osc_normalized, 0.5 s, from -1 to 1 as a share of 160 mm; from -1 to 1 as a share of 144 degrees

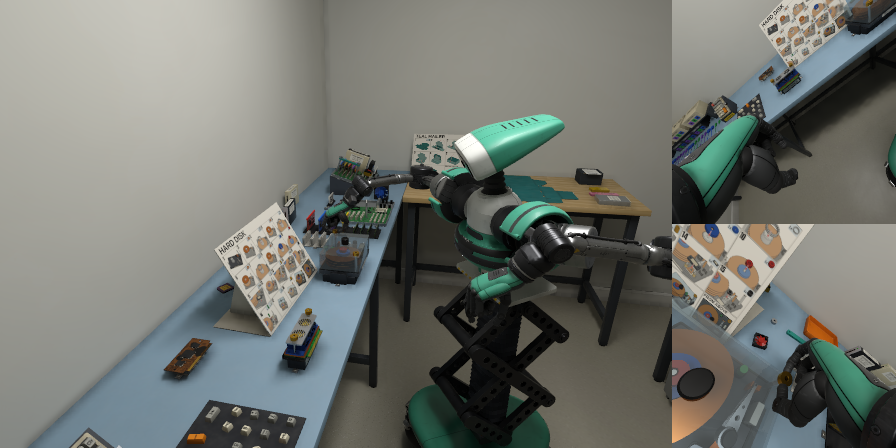R 443 -421 108, 0 1 -100, 89 -45 -1, 7, tips 17 31 106, 18 62 108, 6 44 63, -10 42 57, -22 41 52. L 330 402 224, -1 0 -100, -87 50 1, 21, tips 15 -22 125, 15 -72 126, 7 -43 74, -10 -40 66, -21 -39 60. Base. Camera 834 1079 762, -24 -90 -37, -96 26 -2

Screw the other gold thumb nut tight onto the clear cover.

[-0.012, 0.003, -0.001, 0.001, -0.001, -0.430, 1.00, 0.000, 0.000, 0.000, 0.000, 0.000, 0.000, 0.000, 0.000, 0.000, 0.000, 0.000, 0.000, 0.000, 0.000, 0.000, 0.000, 0.000, 0.000, 0.000, 0.000, 0.000, 0.57, 0.000, 0.000, 0.000, 0.000, 0.000, 0.000, 0.000, 0.000, 0.000, 0.000, 0.000, 0.000, 0.000, 0.000, 0.000, 0.000, 0.000, 0.000]
